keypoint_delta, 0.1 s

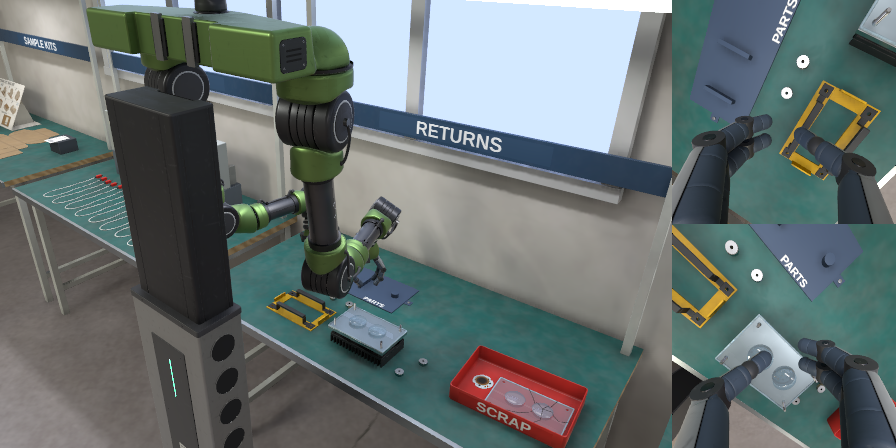R 91 902 1397, 12 98 13, 97 -15 20, 28, tips 0 -22 145, 12 23 146, -12 23 146. L -52 938 1546, 17 97 17, -29 21 -93, 23, tips 0 20 144, 12 -21 146, -12 -21 146. Base. Camera 1862, 0 45 89, 100 0 0

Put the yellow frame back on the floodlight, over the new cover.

R443514503472498483483509451t500500500i500499500m500499500 L437498515492500469445514480t500503502i500499501m500498501 B500500500
